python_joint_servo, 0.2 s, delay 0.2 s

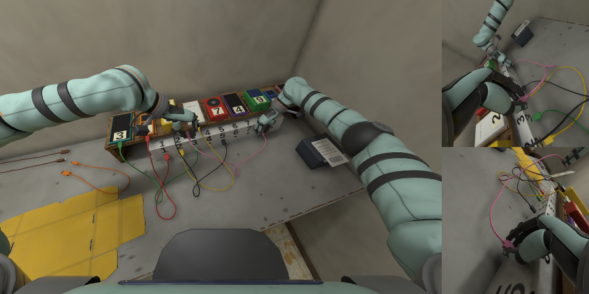R joints 71 38 -59 46 144 -102 -63, 562 -185 43, 0 -1 -100, -36 93 -1, 11, tips 15 28 104, 23 51 105, 5 50 105. L joints 74 67 -58 121 107 -66 21, 423 100 186, 1 0 -100, -39 92 -1, 8, tips 13 -28 105, 20 -48 105, 5 -48 105. Torso joints 266. Base. Head 0 48. Camera 120 0 534, 59 0 -81, 0 -100 0
right.servo_j([1.243, 0.663, -1.037, 0.806, 2.513, -1.787, -1.106])
right.gripper.move(0.011)
right.move_thumb(0.015, 0.028, 0.104)
right.move_index(0.023, 0.051, 0.105)
right.move_middle(0.005, 0.050, 0.105)
left.servo_j([1.287, 1.165, -1.016, 2.118, 1.872, -1.155, 0.372])
left.gripper.move(0.008)
left.move_thumb(0.013, -0.028, 0.105)
left.move_index(0.020, -0.048, 0.105)
left.move_middle(0.005, -0.048, 0.105)
torso.move(0.266)
base.move(0.000, 0.000, 0.000)
head.move(-0.001, 0.839)

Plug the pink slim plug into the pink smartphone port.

right.servo_j([1.258, 0.633, -1.032, 0.735, 2.503, -1.770, -1.105])
right.gripper.move(0.000)
right.move_thumb(0.016, 0.061, 0.085)
right.move_index(0.017, 0.035, 0.099)
right.move_middle(0.004, 0.028, 0.092)
left.servo_j([1.287, 1.160, -1.017, 2.109, 1.875, -1.157, 0.365])
left.gripper.move(0.000)
left.move_thumb(0.015, -0.046, 0.098)
left.move_index(0.018, -0.039, 0.102)
left.move_middle(0.005, -0.040, 0.101)
